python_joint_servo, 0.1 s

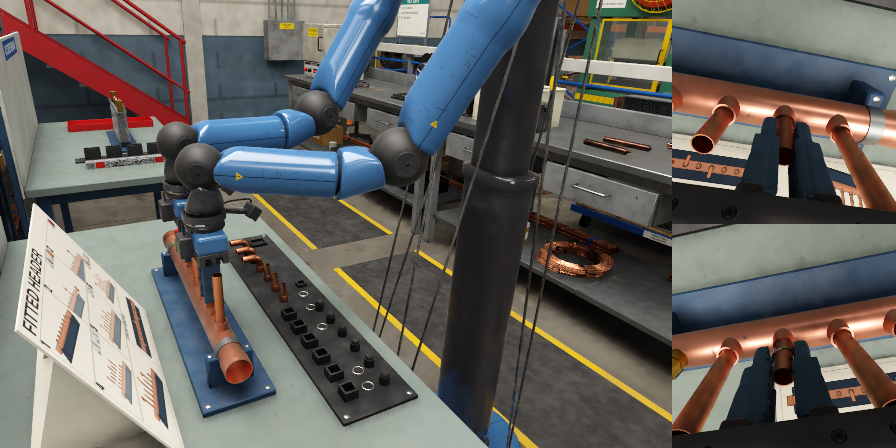R joints -17 28 64 0 -93 12, 580 -61 123, 0 0 -100, -10 100 0, 20. L joints -13 23 72 0 -95 18, 564 103 119, 0 0 -100, -9 100 0, 15. Torso joints 839. Base. Camera 647 860 555, -36 -85 -38, -93 38 2
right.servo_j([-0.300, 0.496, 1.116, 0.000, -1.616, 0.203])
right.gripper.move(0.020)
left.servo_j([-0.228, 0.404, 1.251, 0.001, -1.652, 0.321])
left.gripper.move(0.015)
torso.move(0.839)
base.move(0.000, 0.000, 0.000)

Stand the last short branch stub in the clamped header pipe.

right.servo_j([-0.300, 0.500, 1.062, 0.000, -1.563, 0.203])
right.gripper.move(0.000)
left.servo_j([-0.227, 0.404, 1.250, 0.001, -1.651, 0.321])
left.gripper.move(0.000)
